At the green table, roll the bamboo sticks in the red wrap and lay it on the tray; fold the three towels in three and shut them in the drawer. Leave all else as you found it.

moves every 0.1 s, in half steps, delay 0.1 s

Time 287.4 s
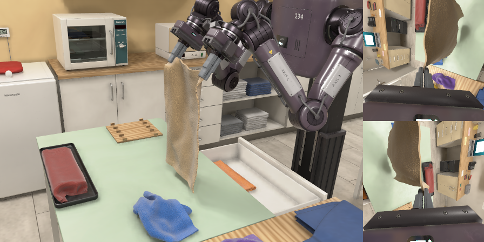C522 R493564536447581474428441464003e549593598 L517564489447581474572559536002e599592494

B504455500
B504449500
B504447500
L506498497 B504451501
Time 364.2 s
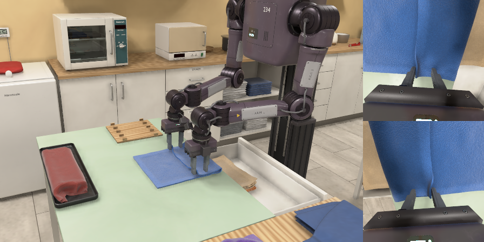C522 R497666581500600500411500455040e562603641 L521666531500600500590500544040e609603547

R467498482 L467498485
R468498484 L468496484
R464486483500500500500 L464486480500500500500
R451466476501500499500 L453466474500500497500
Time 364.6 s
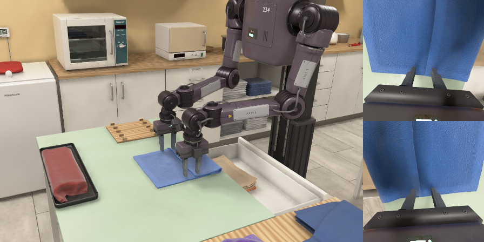C522 R489666577500600500411500455040e556602636 L513666528500600500590500544040e601602546

R444462472501500496500 L445462470501500496500
R444478472501500496500 L445478467503500497500
R448490473503500497500 L450490472503500497500
R450492474503500497500 L451492473501500496500
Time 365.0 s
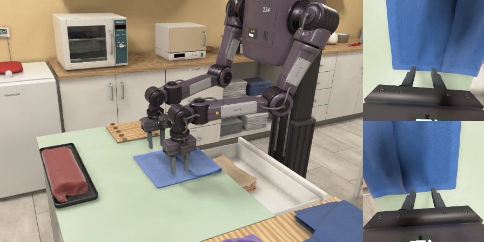C522 R477660571503600501411503455040e545597627 L501661521502600502590497544040e588597542

R463492484 L464492480
R486494492 L484494493
R500496500
hold
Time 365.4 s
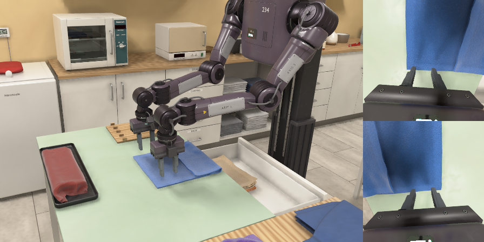C522 R469659566505600503411506455040e537592621 L493660517505600502589495544040e578592539

hold
hold
R474518489 L476518485
R450534477 L451534473
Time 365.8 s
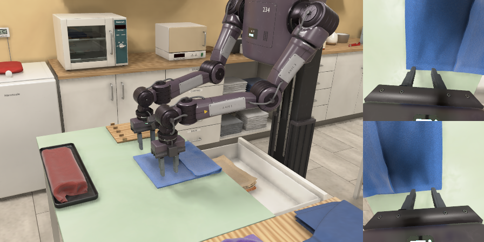C522 R469659567504600503411505455040e538592621 L494660517504600502589495544040e578592540

R454534479 L456534477
R480524489 L479524491
R497518500 L497518500
R501514501 L504512501
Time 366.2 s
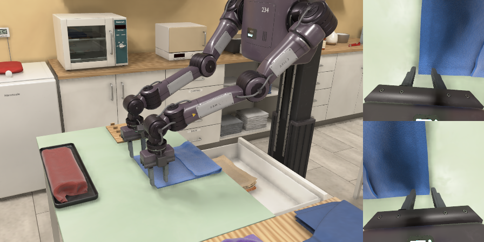C522 R460667562505600503411506455040e527582613 L484667512505600503589494544040e565581536

R503510503 L504508501
hold
R503500503
hold
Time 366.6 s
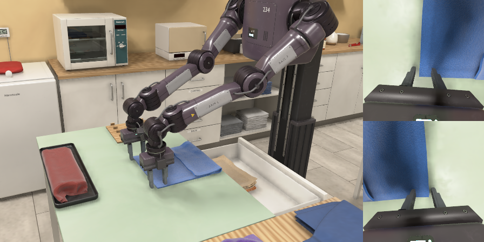C522 R460669562504600502411505455040e524578611 L484669512504600502589495544040e562578534

R503500503500500500497 L506502500500500500497
hold
hold
R503500503500500500497
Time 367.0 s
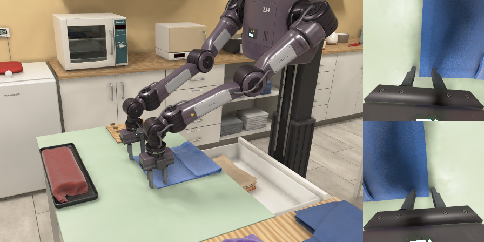C522 R460669562505600503411505455037e524578611 L484669512505600503589494544040e561577534

hold
R504500504499500501497 L506500500499500501497
R504500504
R504500504500500500497 L506502500500500500497
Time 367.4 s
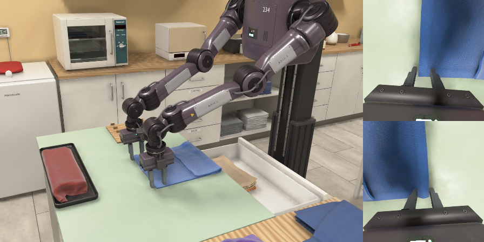C522 R460669562505600502411505455032e524578611 L484669512505600502590495544035e562578534

hold
R504500504500500500497 L506502500499498501497
hold
R503500506501500501497 L507502501500500500497
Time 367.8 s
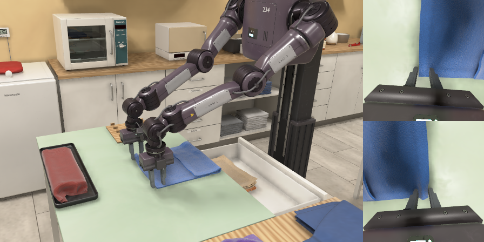C522 R460669562505600502411506455026e524578611 L484669512505600503589495545029e561577534

hold
R503502503500500500497 L506502500500500500497
hold
R504500504499500501497 L506502500499500501497
